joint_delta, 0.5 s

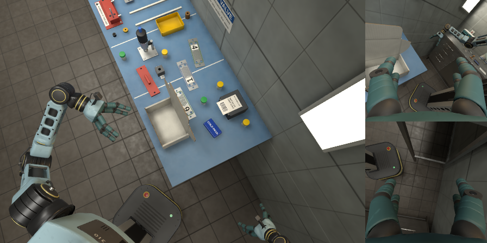R joints 6 39 3 78 62 -83 2, 449 -399 79, 15 37 -92, 97 -24 6, 112, tips 19 -66 131, 19 66 131, -19 66 131, -19 -66 131. L joints -5 42 27 113 111 -94 60, 399 272 369, 21 -88 -42, -81 -40 43, 112, tips 19 66 131, 19 -66 131, -19 -66 131, -19 66 131. Torso joints 892. Base. Camera 366 -53 1180, 22 17 -96, 61 -79 0

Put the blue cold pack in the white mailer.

R510504502495515463522500t500500500i500500500m500500500r500500500
